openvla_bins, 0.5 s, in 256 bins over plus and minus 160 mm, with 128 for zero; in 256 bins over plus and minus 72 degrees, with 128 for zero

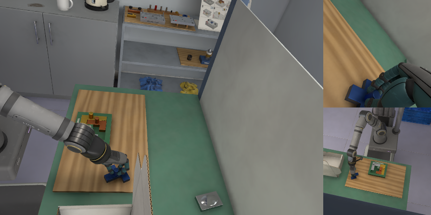R -148 207 801, -18 74 65, 96 -2 29, 8, tips 13 27 104, 21 47 106, 5 48 105. Camera 739, 18 -74 -65

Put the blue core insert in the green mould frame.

132 110 113 128 129 128 0 128 128 128 128 128 128 128 128 128
